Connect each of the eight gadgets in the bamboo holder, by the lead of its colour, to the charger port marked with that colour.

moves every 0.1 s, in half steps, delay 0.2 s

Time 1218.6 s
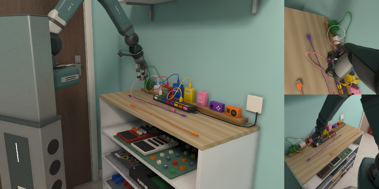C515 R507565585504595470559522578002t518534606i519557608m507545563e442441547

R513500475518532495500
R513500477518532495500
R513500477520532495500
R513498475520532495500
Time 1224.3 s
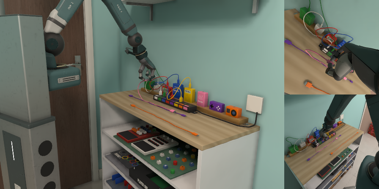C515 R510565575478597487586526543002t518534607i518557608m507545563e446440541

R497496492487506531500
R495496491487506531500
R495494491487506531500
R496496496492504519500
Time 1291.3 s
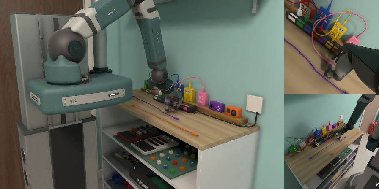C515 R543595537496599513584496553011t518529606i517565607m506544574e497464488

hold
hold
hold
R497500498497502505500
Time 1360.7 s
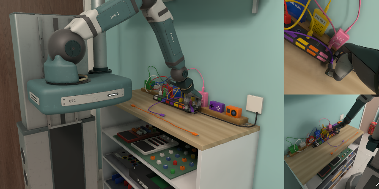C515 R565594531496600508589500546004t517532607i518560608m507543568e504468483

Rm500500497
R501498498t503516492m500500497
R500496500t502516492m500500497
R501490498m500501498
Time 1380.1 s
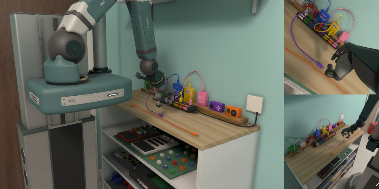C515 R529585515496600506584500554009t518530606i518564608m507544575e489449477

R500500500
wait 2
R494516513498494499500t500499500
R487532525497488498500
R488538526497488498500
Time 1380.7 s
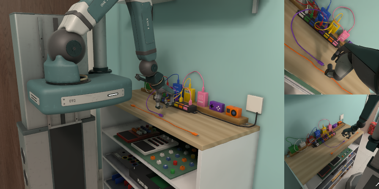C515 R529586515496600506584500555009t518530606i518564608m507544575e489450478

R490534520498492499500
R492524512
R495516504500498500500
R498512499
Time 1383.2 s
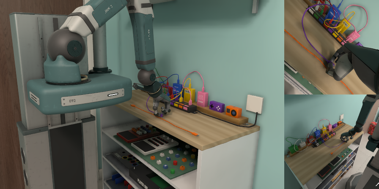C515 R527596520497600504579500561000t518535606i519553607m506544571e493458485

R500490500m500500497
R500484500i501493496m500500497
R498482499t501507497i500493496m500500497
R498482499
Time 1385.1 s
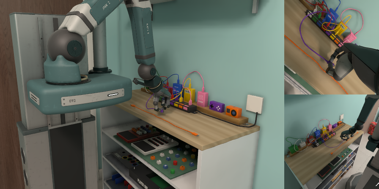C515 R530588518498600503580500560000t518535606i521552608m506545563e490450478

R561478454495508497500
R566488452495510497500
R570498454495508497500
R570504457495508497500
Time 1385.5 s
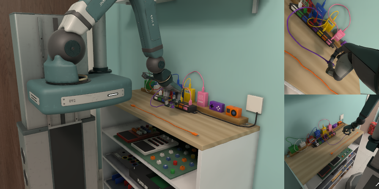C515 R542582508501600499584500554000t518535606i521552608m506545563e491448470

R570508457495508497500
R570508457495506497500
R566510460495506497500
R563512462495504497500
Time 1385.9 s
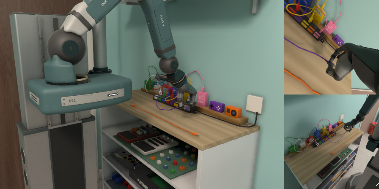C515 R557583499503600496587500549000t518535606i521552608m506545563e498451467

R557516467495504497500t502508497
R551518473
R542520479497502498500
R538520482497500498500
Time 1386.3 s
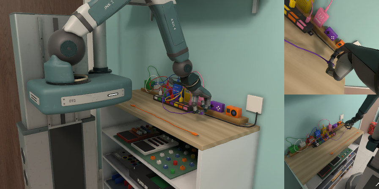C515 R569586492504600492589500546000t518535606i521552608m506545563e504457464

R535522482497500498500
R534522484
R528522487498500499500
R521520490499500497500
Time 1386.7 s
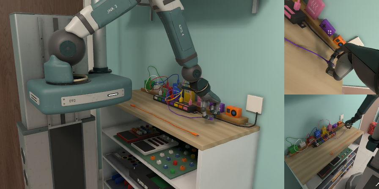C515 R578591488505599489589501546000t518535607i521552608m506545563e509462463

R512520493499500497500
R502518497
hold
R500502500
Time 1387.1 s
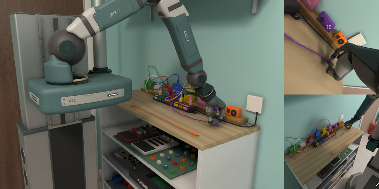C515 R582595487506599488589500546000t518535607i521552608m506545563e512466463

hold
hold
hold
Rt501504498i499496497
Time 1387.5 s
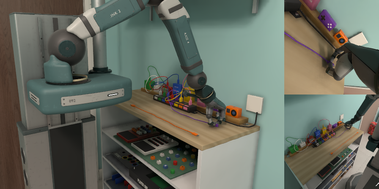C515 R582596487506599488589500546000t518535607i521552608m506545563e512467463

Rt500499500i500499500
Rt500498500i500502500
Rt500496500i501504500
Rt500491500i500514500m500499503
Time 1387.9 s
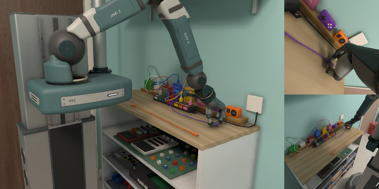C515 R582596487506599488589500546000t518534607i520553608m506545563e512467463

R500498500t499489501i498514499m500499507
Rt500496500i498510500m500498507
Rt500501500i498503500m500499507
Rm500500505
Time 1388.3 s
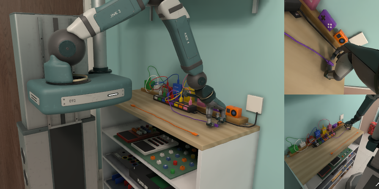C515 R582596487506599488589500546016t517524607i519567608m506543569e512467463

Ri499499500
Rm500501502
hold
Rm500500501
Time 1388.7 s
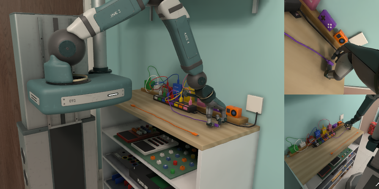C515 R582596487506599488589500546013t518527607i518567608m506543573e512467463

hold
hold
hold
hold
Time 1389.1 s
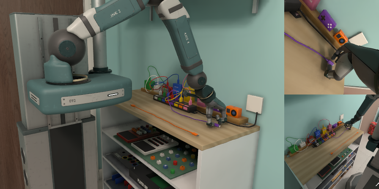C515 R582596487506599488589500546012t518528607i518566608m506543574e512467463

hold
hold
hold
hold
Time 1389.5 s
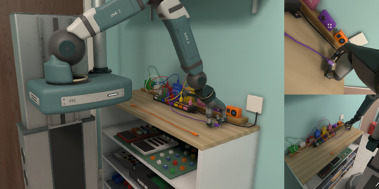C515 R582596487506599488589500546012t518528607i518566608m506543574e512467463

hold
hold
hold
hold
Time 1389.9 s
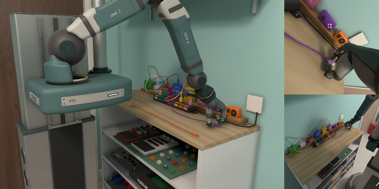C515 R582596487506599488589500546012t518528607i518566608m506543574e512467463

hold
hold
hold
hold
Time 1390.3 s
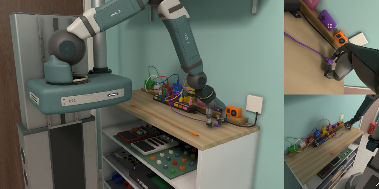C515 R582596487506599488589500546012t518528607i518566608m506543574e512467463

hold
hold
hold
hold
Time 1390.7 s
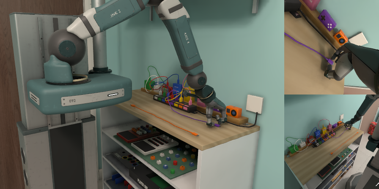C515 R582596487506599488589500546012t518528607i518566608m506543574e512467463

hold
hold
hold
hold
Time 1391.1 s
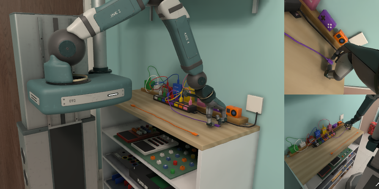C515 R582596487506599488589500546012t518528607i518566608m506543574e512467463

hold
R502500501497494498500t500501500i500499500
R502500504493488496500t500503499i500497499m500500499
R504500505492486495500t500501500i500499500m499500500
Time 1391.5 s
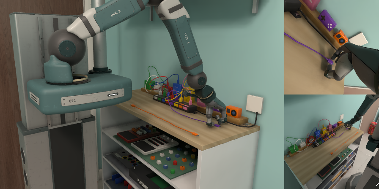C515 R582596487507599487588500547012t518528607i518566608m506543574e512467463

R504500505492486495500t500503499i501497499m500500499
R501502506493488496500t500499500i500500501m500500501
R500504504495492497500t500502499i500497499m501500500
R501506503t500500501i499500500m500500501
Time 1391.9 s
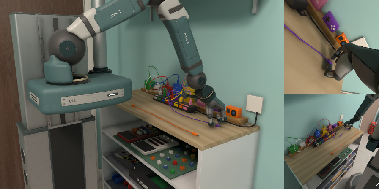C515 R583596488512598483583500556009t518530606i518564607m506543574e513467464

R502508501
hold
hold
Rt500499500
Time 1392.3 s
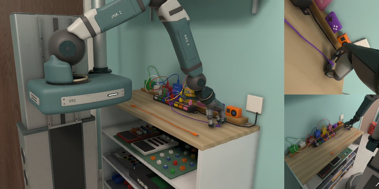C515 R583597488513597482582500557009t518530607i518564607m506543574e513468464

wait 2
Rt500505500i501496501
hold
Ri501495501
Ri500495500
R498502499i500495500
Rt500498499i500499499m500500499
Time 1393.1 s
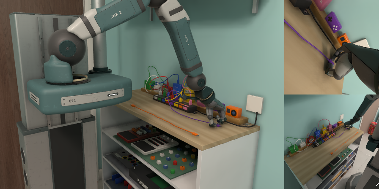C515 R583597488513597482582499557002t518534607i519560608m506543574e513468464

Rt501502498i501497498m500500497
Rt501505496i501495496
Ri501495497m500500497
Rt500506497i501493497m500500497
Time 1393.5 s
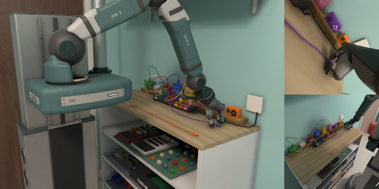C515 R583597488513597482582500557002t518533606i519558607m506543573e513468464

Rt500506498m500500497
Rt500504499i501495499m500500497
Rt500505498i501495498m500500497
R500496500t500506497i501494497m500500497
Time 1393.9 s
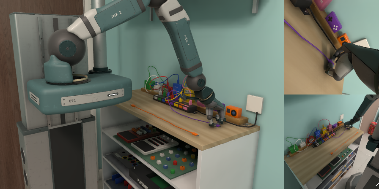C515 R583597488513597482582500557002t518534606i519558607m506543569e513468464

R500490500m500500497
R500484500m500500497
R499480497t500504499i501496499
R498484499t500503499m500501499
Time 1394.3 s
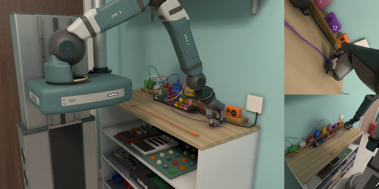C515 R583596488513597482582500557001t518534606i519558608m506543565e512467464

hold
Rm500501501
hold
hold
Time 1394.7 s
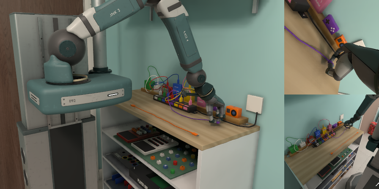C515 R583593488513597482582500557002t518534606i519557608m506544564e511465464

R493474515505504503500
R486448534510508506500
R478446553513508506500
R473460564515508507500
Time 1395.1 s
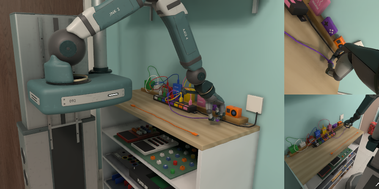C515 R581588491510598485584499555002t518534606i519557608m506545565e508462464

R470474576515506507500
R470480583515504507500i500496498
R470488583513504509500
R470492580513506509500t500504498i500495497m500500499
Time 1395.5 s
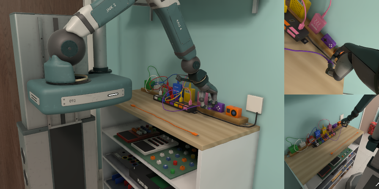C515 R575581507505600495586498551002t518534606i519557608m506545565e503458469

R470502576513506509500t500505498
R473508568512504508500i501494496
R473516561510504506500i501495497m500500499
R475518553508504505500t500504498
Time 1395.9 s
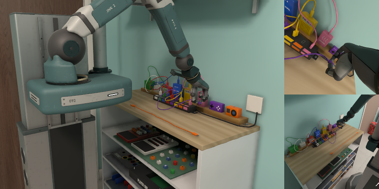C515 R569581523499600504588499547002t518534606i518557608m506545564e501459476

R484512532505502503500t500503499i501496498
Rm500500501
hold
R499498502
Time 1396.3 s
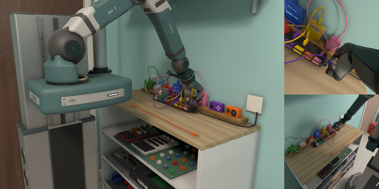C515 R566584530496600508589500546002t518534607i519557608m506545563e500461480

hold
hold
hold
R500512500
R499524502t500502499i500497498m500500501
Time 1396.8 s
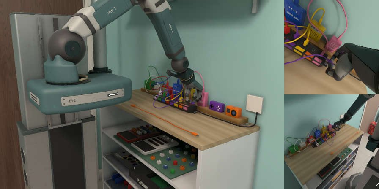C515 R566584531496600508589500546002t518534607i519557608m506545564e500461480

R499526502m500499502
R497522501
R498514499500500500500m500500502
R500510500m500500502
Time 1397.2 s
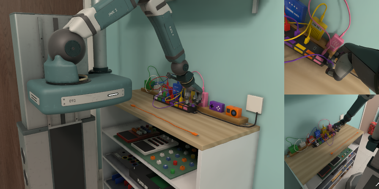C515 R565588531496600508589500546002t518534607i518557608m506544566e502464481

R500510500
R500510500
R498508499
R498508499
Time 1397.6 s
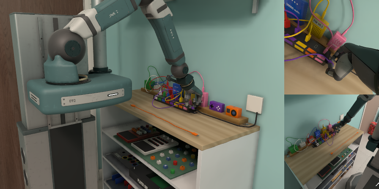C515 R565591531496600508589500546002t518534606i518557608m506544568e503466482

R500510500
R500508500
R500506500
R500506500
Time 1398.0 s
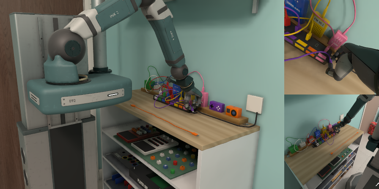C515 R565592531496600508589500546002t517534606i518557608m506544568e503467482

hold
hold
hold
hold
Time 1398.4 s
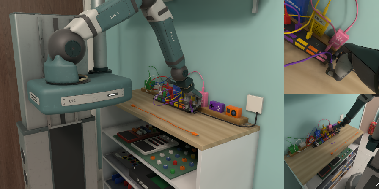C515 R565593531496600508589500546002t517534606i518557608m506544568e504468483

hold
R498498499502502501500
R497498498503504502500
R494498498503506502500
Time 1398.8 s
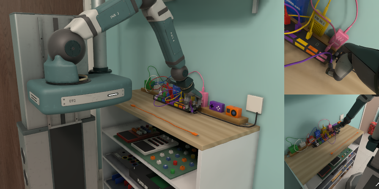C515 R565593531496600509589500546002t517534606i518557608m506544568e504468482

R494500498506508502500
R494500498506508502500
R495500497508510503500i501496498
R497500498509512504500m500500499
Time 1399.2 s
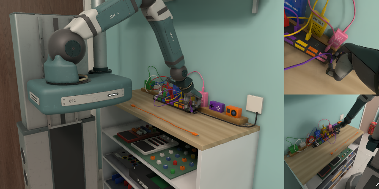C515 R564593531495599512591500541002t517534606i518558608m506544568e503467482

R496500500509514504500
R496500500511514505500t501503499
R496500500511514505500m500501499
R498500499511514502500
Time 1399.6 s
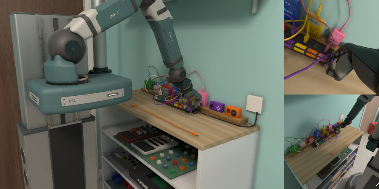C515 R563593531493598520595500533002t517534606i519557608m506544567e503467482

R498500499511514502500m500500498
R497500501512514503500
R497500501511512502500m500500499
R499500502506508502500
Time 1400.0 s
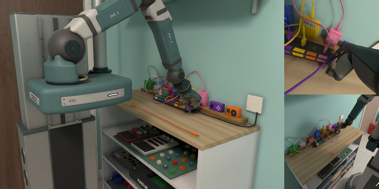C515 R563593531493596529597500522002t517534606i519557608m506544565e503467482

R500500500
hold
hold
hold
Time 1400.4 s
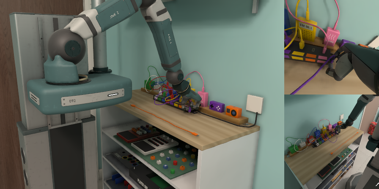C515 R563593532494594533598500517002t517534606i519557608m506544565e503467482

R500502500
R500504500
R501504498498496499500
R501502498494494498500
R501500498492492497500
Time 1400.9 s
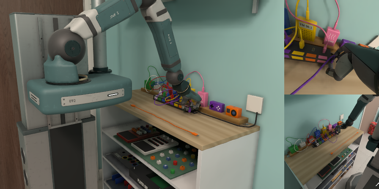C515 R563594532494594533598500518002t517534606i519557608m506544565e504467482

R502500497489490498500
R504500498489488498500t501502500i500497499m500500501
R503500499488486497500m500500502
R501502498488486497500
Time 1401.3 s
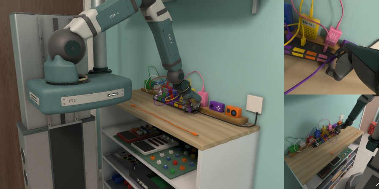C515 R563594531493596526597500525002t518534606i519557608m506544565e504467482

R501502498489486495500t500502499m500500502
R501502498489486495500
R501500498489486495500
R501500498491486496500
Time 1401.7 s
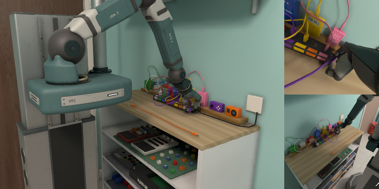C515 R563594530494598517593500536002t518533607i518557608m506544567e504467482

R501502498491486496500
hold
hold
R500500500500500500500
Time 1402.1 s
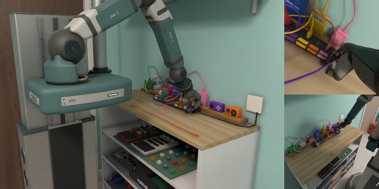C515 R564594530495599510590500544002t518533607i518557608m506544567e503467482

hold
hold
hold
R501502498
hold
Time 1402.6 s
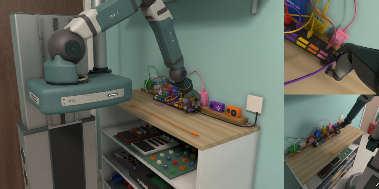C515 R564594530495599510590500544002t518533607i518557608m506544567e503467482

R501502498
hold
hold
Rt500503499
